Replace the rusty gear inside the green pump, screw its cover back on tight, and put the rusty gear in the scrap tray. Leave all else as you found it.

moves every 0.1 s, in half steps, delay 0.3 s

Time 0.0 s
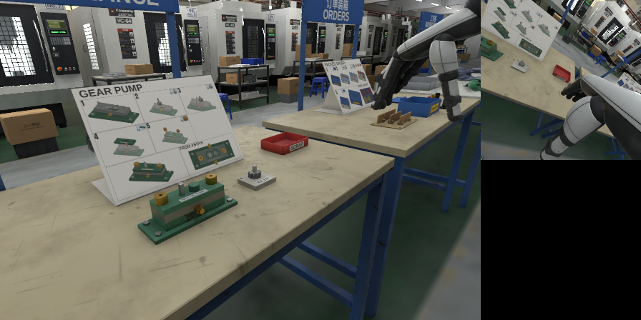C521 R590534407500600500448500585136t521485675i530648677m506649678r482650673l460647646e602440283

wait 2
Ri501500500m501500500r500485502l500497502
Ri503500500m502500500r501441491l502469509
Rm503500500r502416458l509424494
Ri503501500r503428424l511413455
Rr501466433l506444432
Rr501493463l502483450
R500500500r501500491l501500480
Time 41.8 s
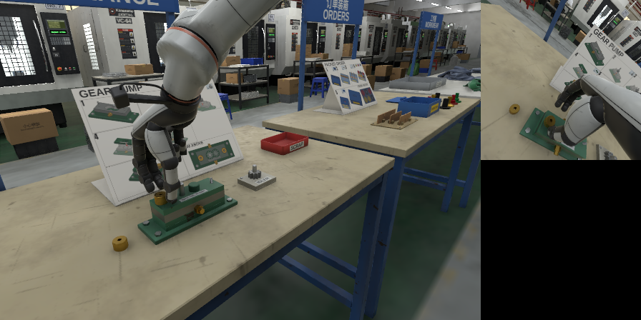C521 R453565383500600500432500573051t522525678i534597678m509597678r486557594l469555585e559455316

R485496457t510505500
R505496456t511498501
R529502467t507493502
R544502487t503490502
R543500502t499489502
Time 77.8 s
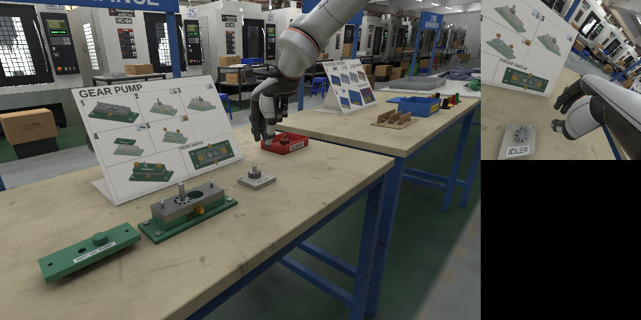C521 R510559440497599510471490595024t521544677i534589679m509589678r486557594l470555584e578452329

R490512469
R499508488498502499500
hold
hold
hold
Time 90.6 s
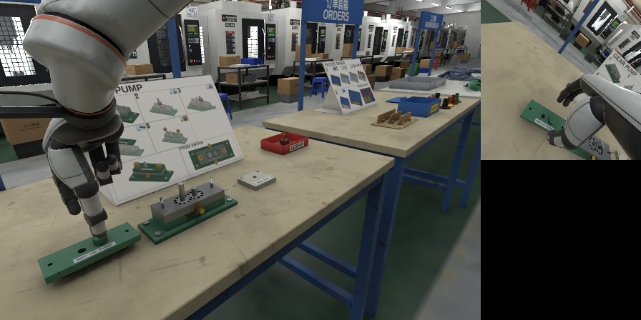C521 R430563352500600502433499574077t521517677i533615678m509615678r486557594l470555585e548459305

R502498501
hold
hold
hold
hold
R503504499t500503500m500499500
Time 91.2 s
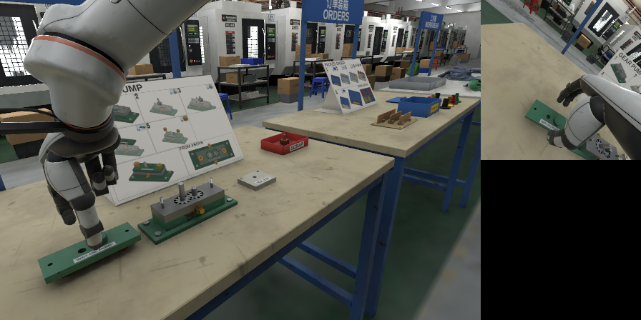C521 R429566351499600501432498574077t521517677i533615678m509615678r486557594l470555585e547460305

R503512499t500509500i500497500m500496500r500500499l500500499
R504526502500498500500t500504500i500498500m500497500r500501500l501500500
R504534502t500505500i500498500
R504536502t501513498i500493499m499493498r500501497l500501498
R503530499t500502500i500495500m500495500r500500501l500500501
R503516499t500503500i500495500m500495500l500500501
R503508499t500496501i500496501m500497501
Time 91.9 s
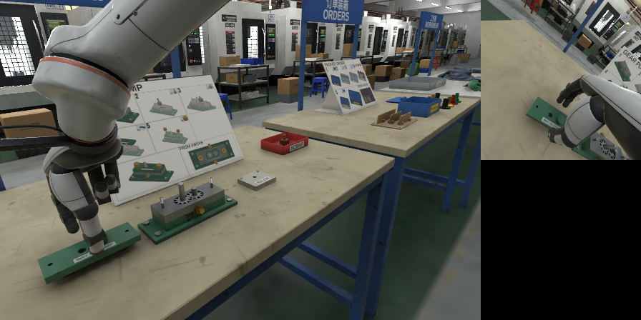C521 R429571351499600501432499573068t521523677i533613678m509612678r486557593l470556584e545462306

Ri500496500m500499500
Ri500495500m500501500
Rt500505499i500498499m500498499r500500499l500500499
Rt501514498i500495499m500493498r500500496l500500496
Rt501523495i499491498m500489497l501500496
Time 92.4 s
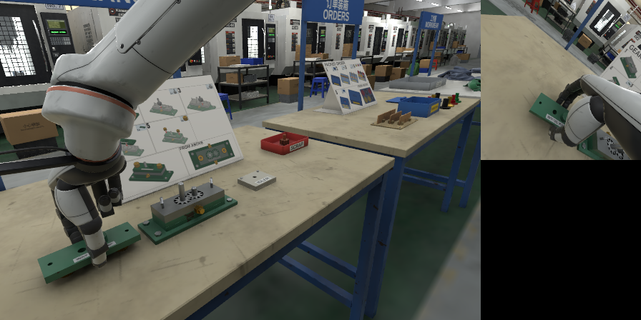C521 R429577351499600501432498573058t521527677i533606678m509606678r486557594l470556585e544463307

R502496501t502524495i499489498m500489497r500500496l501501496
R502496501t502524495i499487498m499488497r500500496l501501496
Rr500500496
Rt501523495r500501496l501501497
Rr500501496l500501497
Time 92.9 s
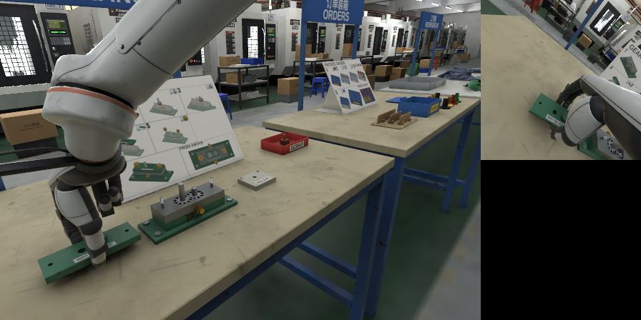C521 R429577351499600501432498573053t522531676i533604678m509605677r486557590l470556581e544463307

hold
R504494500r500501496l500501497
hold
Rr499501497l500501497
hold
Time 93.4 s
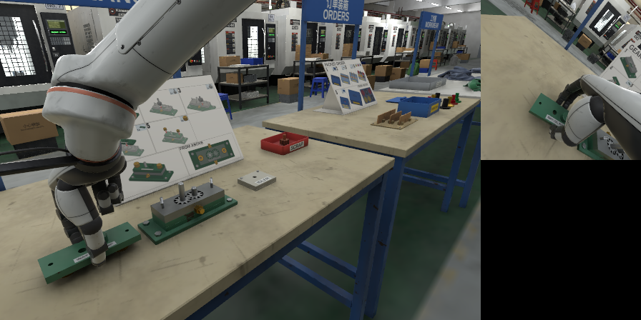C521 R429577351499600501432498573052t522530676i534603678m509604677r486558584l470558576e544463307

Rr499502498
R501492498
R501484498
R502470501
R505454503
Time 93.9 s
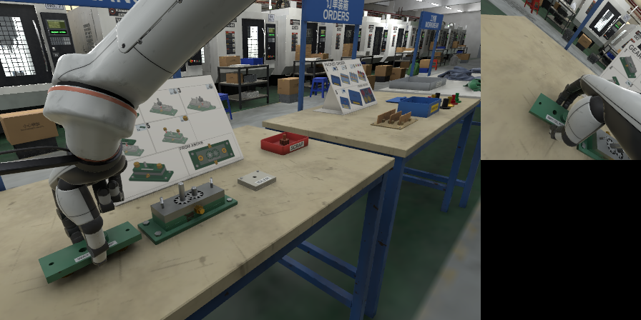C521 R429576352499600501432498573052t521530676i534603678m509604677r485560580l469559573e544463307

R512440508
R521432516
R534438531
R549450545
R564466556
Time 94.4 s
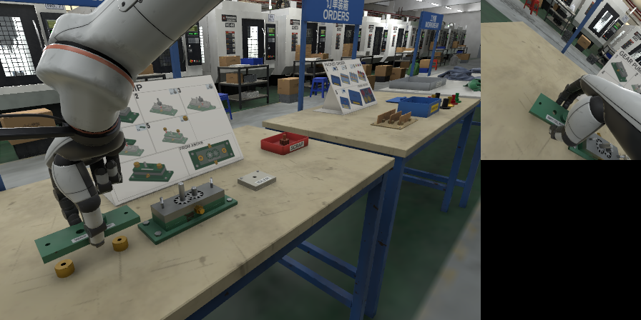C521 R430566353499600501432498573052t521530676i534603678m509604677r485560580l469559572e547460306

R571480564
R574492568
R576496569
R575496566
R570496562
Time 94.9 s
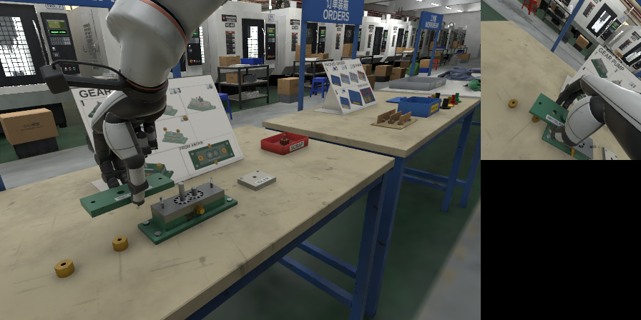C521 R446557367498600501432498573052t521530676i534603678m509604677r485560580l469559572e559453308

R560500552
R543500540501502498500
R527500523
R512498508
R506496501
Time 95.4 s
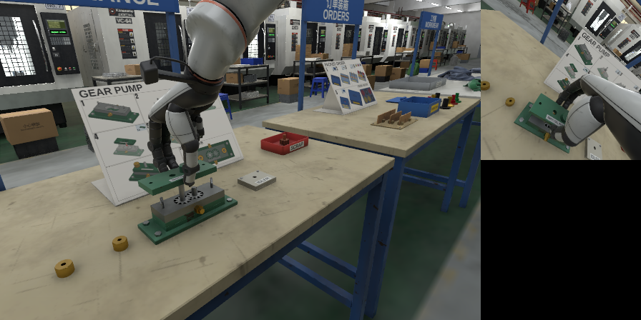C521 R464557384498600501432498573052t521530676i534603678m509604677r485560580l469559572e569449312

hold
hold
hold
hold
hold
hold
